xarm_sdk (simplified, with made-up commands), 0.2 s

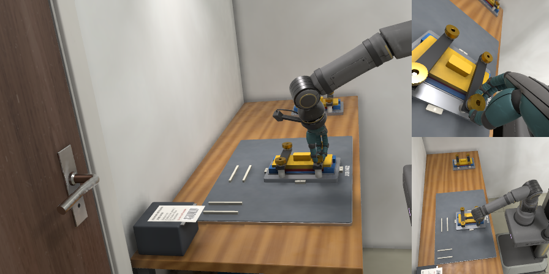R 400 56 838, 7 14 -99, -33 -93 -16, 23, tips 12 30 103, 20 66 105, 6 66 105. Base. Camera 285 1287 1338, 30 -90 -31, -95 -27 -14
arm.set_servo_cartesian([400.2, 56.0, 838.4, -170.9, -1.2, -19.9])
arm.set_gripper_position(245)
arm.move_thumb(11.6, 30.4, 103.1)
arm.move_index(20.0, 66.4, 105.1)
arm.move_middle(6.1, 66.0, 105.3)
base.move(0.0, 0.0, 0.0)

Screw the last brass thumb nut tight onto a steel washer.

arm.set_servo_cartesian([400.6, 56.8, 838.2, -170.6, -1.1, -21.7])
arm.set_gripper_position(85)
arm.move_thumb(13.1, 42.4, 99.0)
arm.move_index(19.2, 61.7, 104.8)
arm.move_middle(5.9, 60.6, 104.1)
base.move(-0.1, -0.1, 0.0)
